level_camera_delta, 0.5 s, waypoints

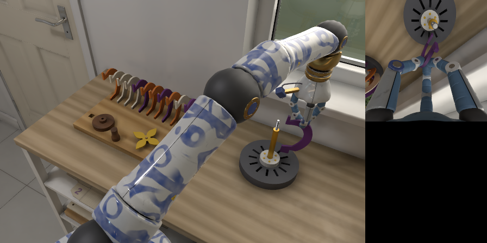R 315 626 673, -1 100 0, 28 0 96, 1, tips 0 -11 146, 5 5 144, -6 5 144. Base. Camera 816, -1 68 73, 100 2 0

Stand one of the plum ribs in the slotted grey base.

R496513485500500500511t500520488i479486483m520486484 B500500500
